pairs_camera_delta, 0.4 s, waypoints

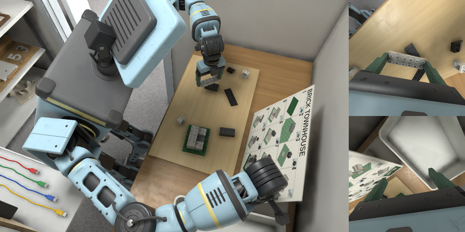R 209 249 746, 3 54 84, -71 61 -36, 110. L 156 -163 1159, 4 52 85, 92 -35 17, 95. Base. Camera 986, -4 -53 -85

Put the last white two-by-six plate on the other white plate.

R: position x=+0 y=+0 z=+0 | L: position x=-25 y=+122 z=-74 rotation rx=-1.3 ry=-13.5 rz=-22.1 grip=-10
